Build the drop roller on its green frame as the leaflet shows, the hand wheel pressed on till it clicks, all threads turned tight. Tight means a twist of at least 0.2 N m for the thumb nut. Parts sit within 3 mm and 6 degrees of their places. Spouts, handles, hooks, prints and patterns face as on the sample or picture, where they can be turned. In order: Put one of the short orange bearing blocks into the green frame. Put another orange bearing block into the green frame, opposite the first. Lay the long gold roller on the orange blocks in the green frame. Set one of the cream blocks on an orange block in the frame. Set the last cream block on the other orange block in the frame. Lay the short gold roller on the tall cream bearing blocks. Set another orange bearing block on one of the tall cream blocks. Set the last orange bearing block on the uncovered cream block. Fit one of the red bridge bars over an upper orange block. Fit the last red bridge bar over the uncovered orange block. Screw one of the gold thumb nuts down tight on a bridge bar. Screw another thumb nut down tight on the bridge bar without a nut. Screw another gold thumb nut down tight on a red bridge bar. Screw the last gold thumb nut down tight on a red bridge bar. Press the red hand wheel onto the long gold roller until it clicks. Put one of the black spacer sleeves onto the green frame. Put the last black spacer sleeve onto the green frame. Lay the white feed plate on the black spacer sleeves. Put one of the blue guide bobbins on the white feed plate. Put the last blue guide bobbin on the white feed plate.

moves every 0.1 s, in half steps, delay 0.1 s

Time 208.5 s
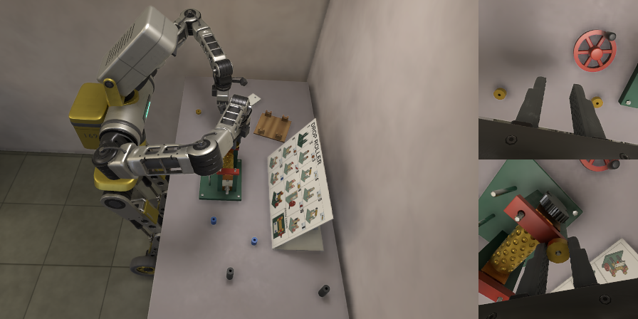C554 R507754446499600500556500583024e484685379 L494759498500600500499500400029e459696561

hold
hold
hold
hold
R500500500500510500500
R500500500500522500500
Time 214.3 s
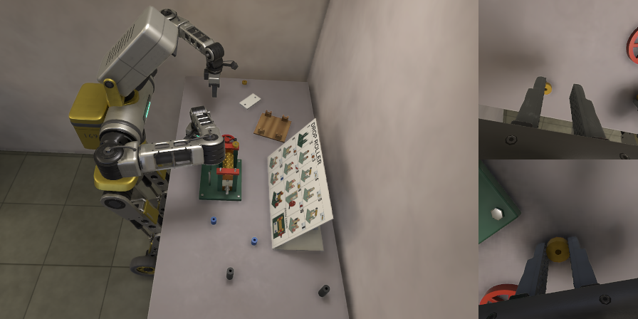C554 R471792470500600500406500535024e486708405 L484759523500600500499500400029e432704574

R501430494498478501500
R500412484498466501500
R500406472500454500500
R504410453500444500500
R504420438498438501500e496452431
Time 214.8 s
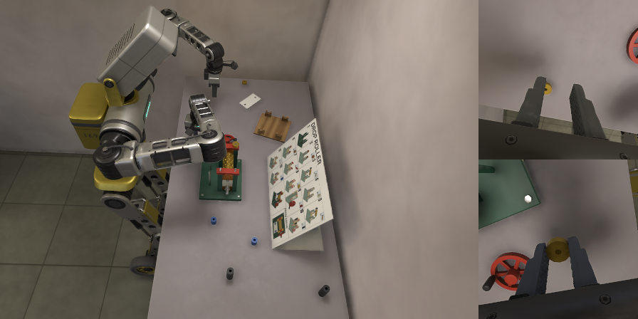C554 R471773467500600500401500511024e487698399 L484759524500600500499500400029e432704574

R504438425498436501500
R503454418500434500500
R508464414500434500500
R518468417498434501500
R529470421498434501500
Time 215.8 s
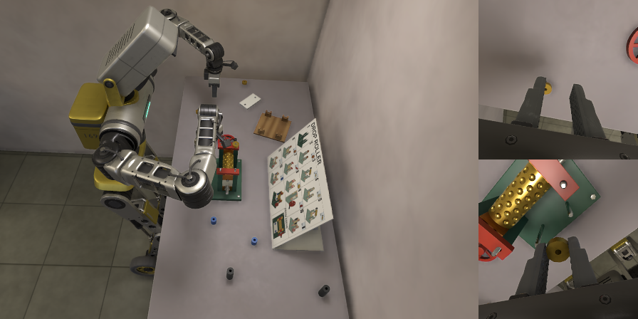C554 R485748427500600500455500411024e477690355 L484759523500600500499500400029e432704574

R584480464499450498500
R572490468499460498500
R554506477499472498500
R534520485500482500500
R518524493500490500500
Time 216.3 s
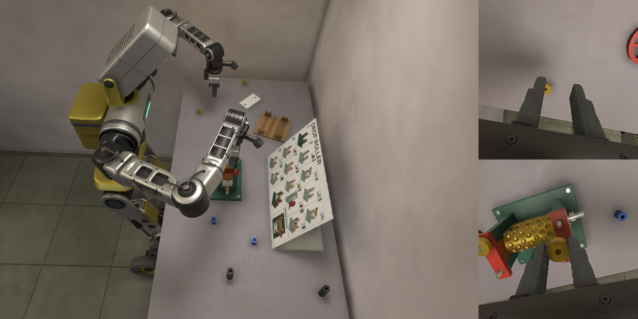C554 R505744418500600500494500400024e476694352 L484759523500600500499500400029e432704574

R506518498
R500510500
R498504501
hold
hold
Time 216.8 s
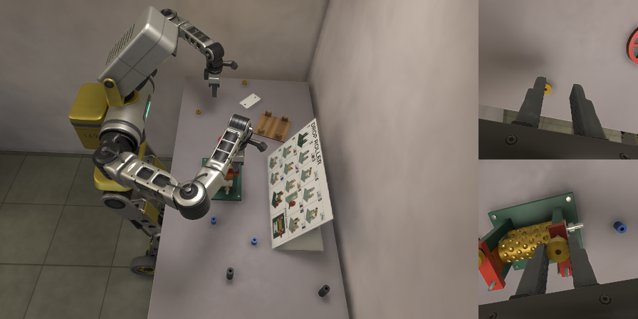C554 R507748417500600500499500400024e476696352 L484759523500600500499500400029e432704574

R500500500
R500504500e499496498
R502510499e499498498
R502510499
R500508500
R500508500
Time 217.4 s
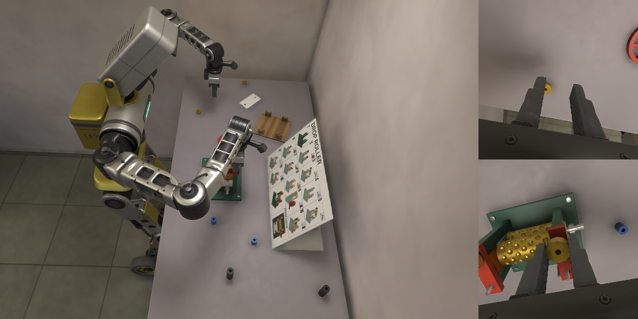C554 R507750417500600500499500400024e476696352 L484759523500600500499500400029e432704574

R500510500500498500500
R500510500
R500508500
R500508500
R500508500
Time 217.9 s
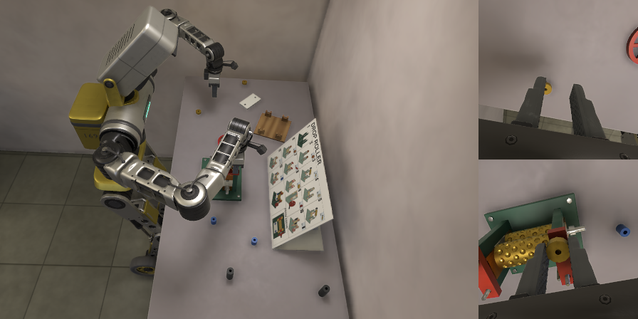C554 R507752417500600500500500400024e476697351 L484759523500600500499500400029e432704574

hold
hold
R500500500500522500500
R500500500500548500500
R500500500499574498500e500490503
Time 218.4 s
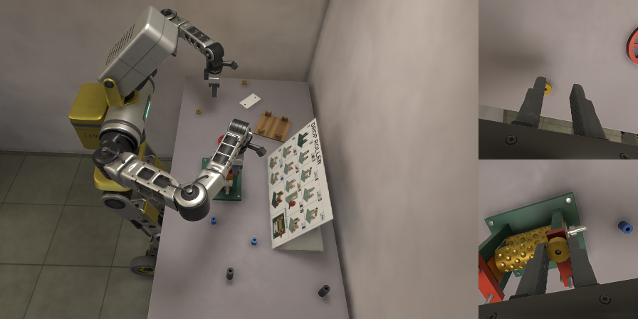C554 R507753417500600500488500401024e476698351 L484759523500600500499500400029e432704574

R500500500499592498500
R500500500500602500500
R500500500500604500500e500490503
R500500500500604500500
R500500500500604500500
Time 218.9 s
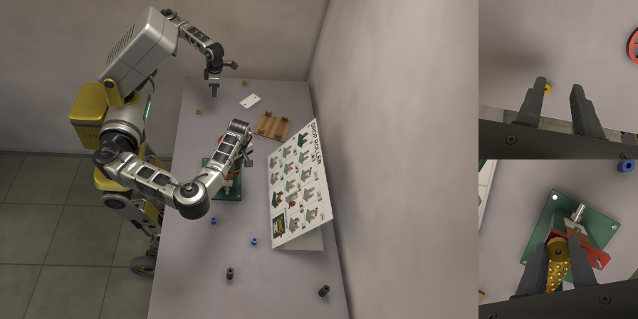C554 R507753417500600500416500445024e476696352 L484759523500600500499500400029e432704574

R500500500500604500500
R500500500500604500500e498488501
R500500500500604500500
R500500500499604498500
R500500500500606500500e498490501
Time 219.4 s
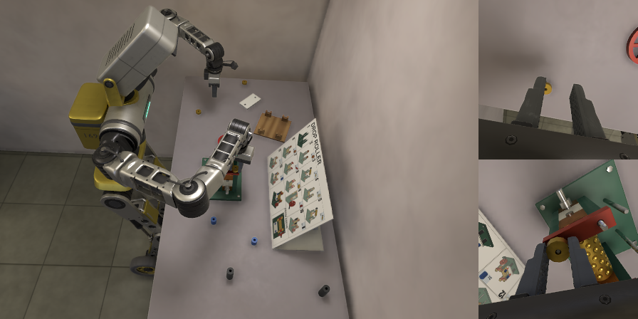C554 R507753417500600500407500537024e476693352 L484759523500600500499500400029e432704574

R500500500500606500500
R500500500499604498500
R500500500499604498500e498490501
R500500500499604498500
R500500500499604498500e498486504
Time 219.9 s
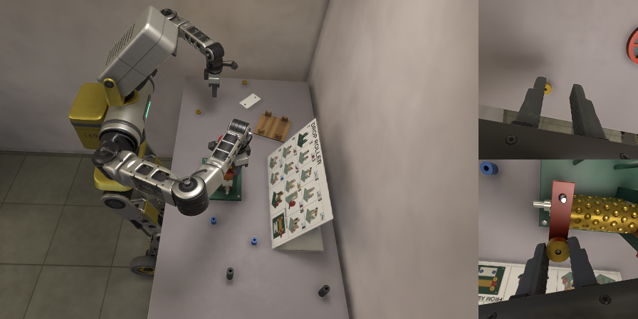C554 R507753417500600500479500598024e476691352 L484759523500600500499500400029e432704574

R500502500499604498500
R500502500500604500500
R500502500500604500500e498486504
R500502500500606500500
R500502500500606500500
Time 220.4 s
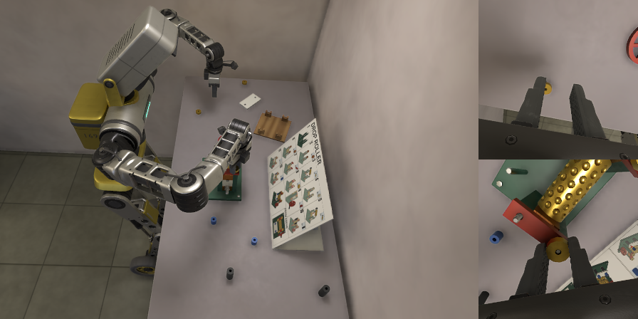C554 R507753417500600500568500573024e475688353 L484759523500600500499500400029e432704574

R500502500500604500500e498486504
R500502500499604498500
R500502500499598498500
R500502500500562500500
hold
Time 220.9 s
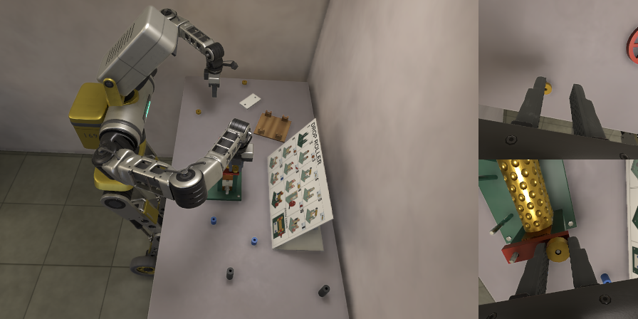C554 R507753417500600499600500491024e475685354 L484759523500600500499500400029e432704574

hold
R500502500500500500500
hold
R500502500502500499512
hold
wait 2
